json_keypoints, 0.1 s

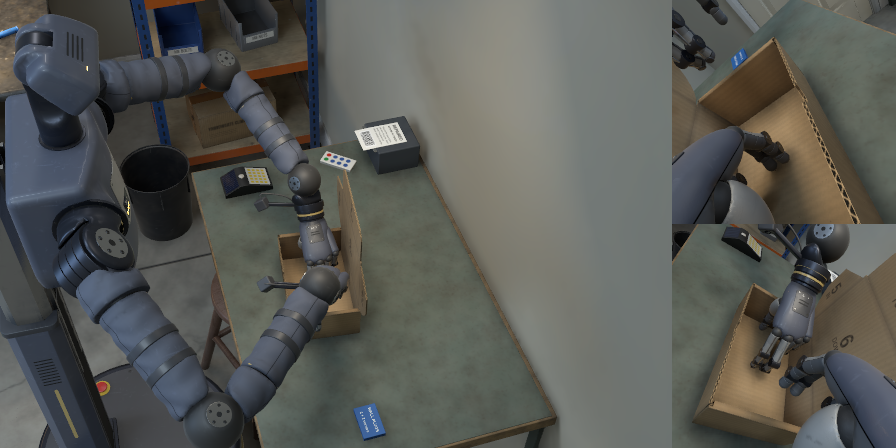R 458 -180 130, 1 0 -100, 34 94 0, 78, tips 15 0 125, 23 93 125, 7 93 126, -10 40 66, -22 39 60. L 483 -6 16, 1 -1 -100, -2 100 -1, 81, tips 14 1 124, 24 -94 125, 6 -95 125, -10 -41 65, -21 -40 59. Base. Camera 221 -1229 1543, 17 66 -74, 97 -25 0
{"right": {"points": [457.1, -180.2, 249.7, 441.1, -226.1, 129.5, 475.0, -133.8, 129.9], "thumb": [14.9, -0.1, 124.6], "index": [23.4, 93.0, 125.2], "middle": [6.5, 93.4, 125.6], "ring": [-9.8, 40.4, 66.3], "little": [-21.5, 39.2, 59.7]}, "left": {"points": [481.1, -5.1, 136.2, 481.9, 44.1, 15.7, 483.6, -56.4, 16.6], "thumb": [14.4, 1.4, 123.9], "index": [24.1, -93.8, 125.3], "middle": [6.4, -94.5, 124.5], "ring": [-9.7, -40.6, 65.1], "little": [-21.5, -39.6, 58.9]}, "base": [0.0, 0.0, 0.000]}

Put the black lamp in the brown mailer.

{"right": {"points": [456.5, -189.8, 252.0, 433.4, -231.4, 131.3, 474.5, -142.2, 132.7], "thumb": [15.0, 0.0, 124.6], "index": [23.4, 93.0, 125.1], "middle": [6.5, 93.9, 125.0], "ring": [-9.8, 40.5, 66.3], "little": [-21.0, 39.3, 58.9]}, "left": {"points": [481.9, -1.7, 149.0, 481.4, 48.1, 29.1, 483.2, -51.3, 29.0], "thumb": [15.4, 1.4, 124.9], "index": [23.9, -95.1, 125.9], "middle": [6.3, -95.5, 125.5], "ring": [-9.7, -40.6, 64.4], "little": [-21.3, -39.6, 59.0]}, "base": [0.1, 0.0, 0.001]}
